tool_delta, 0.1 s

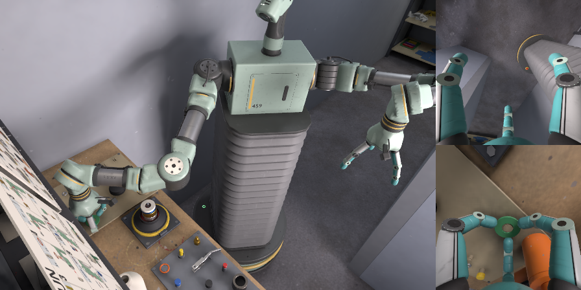R -369 922 567, 0 100 0, -52 0 -86, 39, tips 0 -30 133, 23 13 132, -23 13 132. L 493 668 636, 0 100 0, -99 0 -13, 142, tips 0 82 147, 71 -41 147, -71 -41 147. Base. Camera 929, 4 69 72, 100 -5 0

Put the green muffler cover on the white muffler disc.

R500499493500500500485t500500500i495498498m505498498 L500500500500500500500 B500500500
